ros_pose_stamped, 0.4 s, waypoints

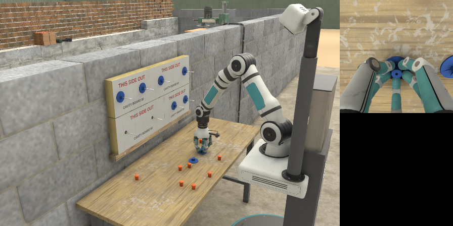R 514 -148 20, 0 0 -100, 81 58 0, 21, tips 0 -18 147, 19 -6 147, 11 16 147, -11 15 147, -18 -6 147. Base. Camera -205 1345 882, 50 -79 -35, -85 -53 -2
pose: {position: {x: 0.5144, y: -0.1479, z: 0.0201}, orientation: {x: 0.456, y: 0.890, z: 0.001, w: 0.000}}
gripper: {position: 0.0213}
thumb: {thumb_x: 0.0000, thumb_y: -0.0180, thumb_z: 0.1466}
index: {index_x: 0.0185, index_y: -0.0061, index_z: 0.1469}
middle: {middle_x: 0.0111, middle_y: 0.0156, middle_z: 0.1471}
ring: {ring_x: -0.0110, ring_y: 0.0151, ring_z: 0.1473}
little: {little_x: -0.0185, little_y: -0.0061, little_z: 0.1470}
base: {forward: 0.0000, left: 0.0000, turn_left: 0.000}

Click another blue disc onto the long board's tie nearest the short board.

pose: {position: {x: 0.5146, y: -0.1484, z: 0.0170}, orientation: {x: 0.456, y: 0.890, z: 0.001, w: 0.002}}
gripper: {position: 0.0011}
thumb: {thumb_x: 0.0000, thumb_y: -0.0111, thumb_z: 0.1442}
index: {index_x: 0.0090, index_y: -0.0032, index_z: 0.1436}
middle: {middle_x: 0.0049, middle_y: 0.0078, middle_z: 0.1435}
ring: {ring_x: -0.0048, ring_y: 0.0065, ring_z: 0.1427}
little: {little_x: -0.0098, little_y: -0.0031, little_z: 0.1430}
base: {forward: 0.0001, left: 0.0000, turn_left: 0.000}
